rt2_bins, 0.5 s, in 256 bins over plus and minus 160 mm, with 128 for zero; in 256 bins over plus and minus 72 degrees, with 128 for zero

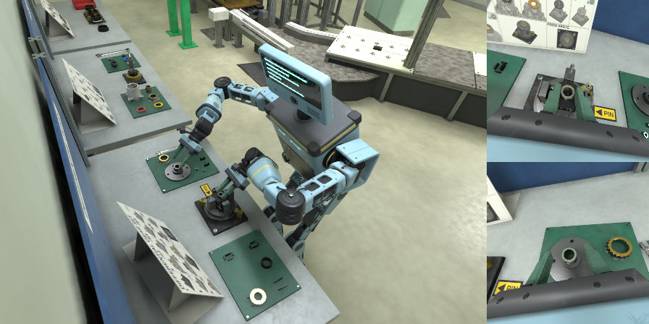R 564 -314 75, 75 16 -64, 20 -98 0, 60. L 495 3 119, 77 1 -64, 1 -100 -1, 27. Base. Camera 900 770 1134, -40 -60 -69, -86 51 5

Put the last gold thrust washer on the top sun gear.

0 128 128 128 128 128 128 115 128 127 128 128 128 128 157 128 128 128
